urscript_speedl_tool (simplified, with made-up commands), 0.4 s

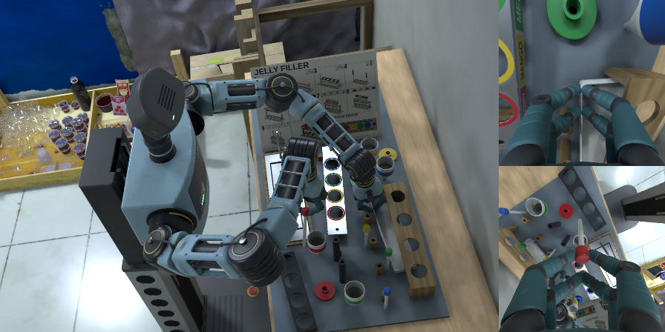R -25 1296 862, 0 100 0, -92 0 39, 12, tips 19 -14 129, 19 15 130, -19 5 127, -19 -5 127. L 165 1558 1022, 17 99 2, 97 -17 15, 0, tips 18 5 130, 19 -7 130, -19 -7 130, -19 6 130. Base. Camera 1601, -11 79 61, 99 14 0

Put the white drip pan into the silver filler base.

right: speedl(in_tool([0.000, 0.000, 0.000, 0.00, 0.00, 0.00]), a=5)
right: rq_move(254)
right: set_thumb([0.000, 0.000, 0.000])
right: set_index([0.000, 0.000, 0.000])
right: set_middle([0.000, 0.000, 0.000])
right: set_ring([0.000, 0.000, 0.000])
left: speedl(in_tool([-0.004, 0.002, -0.009, 0.07, 0.01, -0.02]), a=5)
left: rq_move(255)
left: set_thumb([0.000, 0.000, 0.000])
left: set_index([0.000, 0.000, 0.000])
left: set_middle([0.000, 0.000, 0.000])
left: set_ring([0.000, 0.000, 0.000])
set_base([0.000, 0.000, 0.000])
